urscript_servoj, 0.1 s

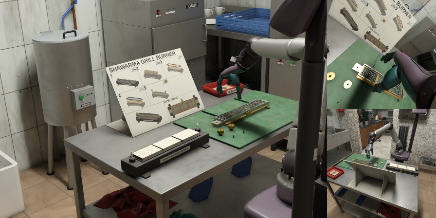R joints 65 30 52 80 -8 47 -26, 585 -209 137, 0 0 -100, 99 10 0, 87, tips 15 -5 124, 23 97 126, 6 98 125, -10 40 66, -21 39 59. Torso joints 478. Base. Camera -673 1021 751, 76 -54 -36, -59 -80 -5
servoj([1.1274, 0.5235, 0.9062, 1.3931, -0.1329, 0.8176, -0.4556])
rq_move(23)
set_thumb([0.015, -0.005, 0.124])
set_index([0.023, 0.097, 0.126])
set_middle([0.006, 0.098, 0.125])
set_ring([-0.010, 0.040, 0.066])
set_little([-0.021, 0.039, 0.059])
set_torso([0.478])
set_base([0.000, 0.000, 0.0000])

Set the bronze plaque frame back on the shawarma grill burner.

servoj([1.1213, 0.6721, 0.8651, 1.2090, -0.1774, 0.8898, -0.5357])
set_index([0.023, 0.098, 0.126])
set_ring([-0.010, 0.039, 0.066])
set_base([0.000, 0.000, -0.0001])
